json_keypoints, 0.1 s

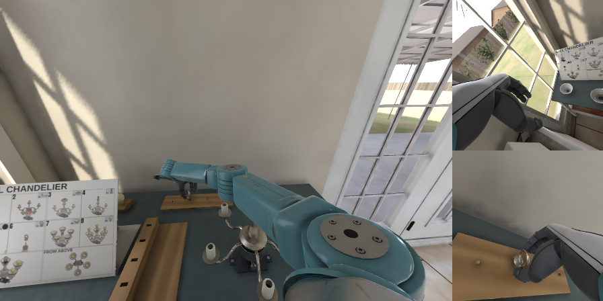R 651 -482 51, -2 -1 -100, 21 -98 1, 45, tips 16 17 124, 21 76 125, 4 78 125. L 539 329 549, 0 0 -100, -100 0 0, 50, tips 15 -14 125, 21 -79 125, 4 -80 126. Base. Head -56 24. Camera 154 -77 554, 51 -76 -40, -83 -55 0
{"right": {"points": [653.1, -480.4, 171.4, 644.4, -449.8, 51.2, 657.8, -513.6, 51.7], "thumb": [15.6, 16.8, 123.9], "index": [21.0, 75.9, 125.0], "middle": [4.2, 77.9, 124.8]}, "left": {"points": [538.8, 328.8, 668.9, 503.9, 329.3, 548.8, 574.2, 329.0, 549.0], "thumb": [14.8, -14.1, 124.5], "index": [21.5, -79.2, 125.1], "middle": [3.7, -79.6, 125.5]}, "base": [0.0, 0.0, 0.000], "head": [-0.983, 0.413]}

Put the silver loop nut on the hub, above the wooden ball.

{"right": {"points": [652.9, -480.5, 156.9, 644.8, -452.7, 36.7, 657.4, -510.7, 37.1], "thumb": [15.6, 19.8, 123.9], "index": [21.0, 71.9, 125.0], "middle": [4.2, 73.9, 124.8]}, "left": {"points": [538.9, 329.0, 668.9, 503.9, 329.4, 548.8, 574.3, 329.1, 548.9], "thumb": [14.7, -14.2, 124.5], "index": [21.4, -79.3, 125.0]}}
